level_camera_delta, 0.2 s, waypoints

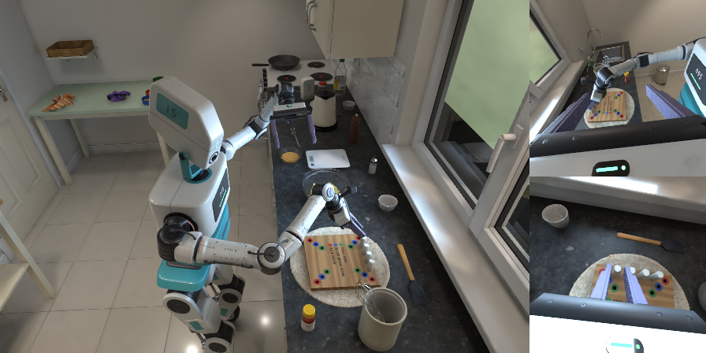R 328 997 937, 60 80 2, 3 0 -100, 28. L 91 707 1131, 13 43 -90, -99 4 -12, 128. Base. Camera 2019, -2 61 79, 100 4 0

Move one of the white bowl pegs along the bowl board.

R503515499 L500500500 B500500500
